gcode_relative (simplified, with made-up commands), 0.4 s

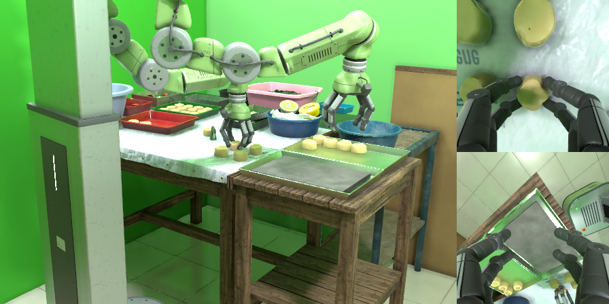R 440 -451 195, 6 12 -99, -88 47 0, 62, tips 18 -39 146, 18 39 146, -18 39 146, -18 -39 146. L 526 51 21, 0 0 -100, -18 98 0, 30, tips 18 23 146, 18 -23 147, -18 -22 146, -18 23 146. Base. Camera -756 -1250 530, 66 69 -28, 72 -69 1

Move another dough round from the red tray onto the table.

T1 G91 G1 X0.0 Y0.0 Z0.0 A0.0 B0.0 C0.0 S62.4
T2 G91 G1 X0.2 Y-0.1 Z-1.7 A0.0 B0.0 C0.0 S46.6
T2 M100 (thumb) 0.0 3.3 0.0
T2 M100 (index) 0.0 -3.2 0.0
T2 M100 (middle) 0.0 -4.2 0.1
T2 M100 (ring) 0.0 3.2 0.0
